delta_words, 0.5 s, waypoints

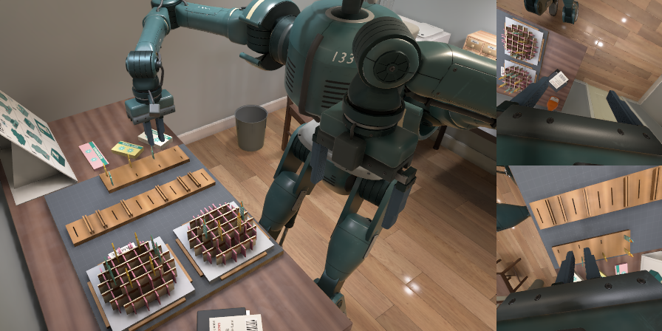R -241 624 862, 1 100 -1, -83 0 -56, 19. L 145 389 404, 0 100 0, 69 0 -73, 110. Base. Camera 771, 0 64 77, 100 0 0

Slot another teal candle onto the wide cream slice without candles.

R left 36 down 48 away 64 tipaway 0 L right 0 B500500500
